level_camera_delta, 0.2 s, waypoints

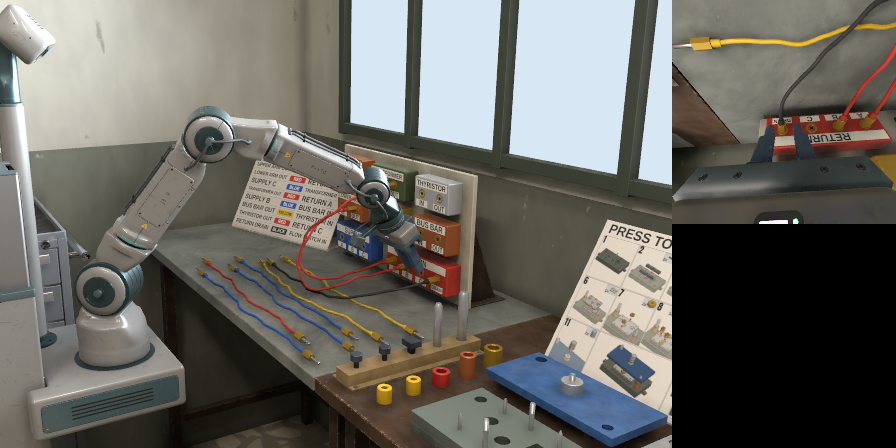R 176 499 1543, 45 85 29, -54 0 84, 26. Base. Camera 611, 0 25 97, 100 0 0

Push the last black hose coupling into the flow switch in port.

R454471496500487500500 B500500500
